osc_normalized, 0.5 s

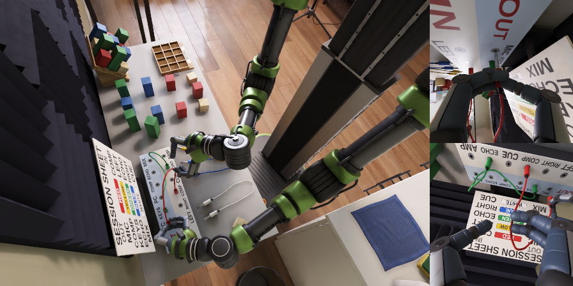R 563 -106 994, 63 -25 -74, 10 97 -24, 28, tips 0 -23 130, 12 22 131, -12 22 131. L 678 17 875, 7 -77 -63, 98 -7 19, 0, tips 0 7 127, 12 3 128, -12 -14 132. Base. Camera 679 177 1747, -32 -32 -89, -80 60 7

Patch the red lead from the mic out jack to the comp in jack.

[0.000, 0.000, 0.000, 0.000, 0.000, 0.000, 0.56, 0.000, 0.000, 0.000, 0.000, 0.000, 0.000, 0.000, 0.000, 0.000, -0.003, 0.005, -0.066, 0.000, 0.000, 0.000, 1.00, 0.000, 0.000, 0.000, 0.000, 0.000, 0.000, 0.000, 0.000, 0.000, 0.000, 0.000, 0.000]
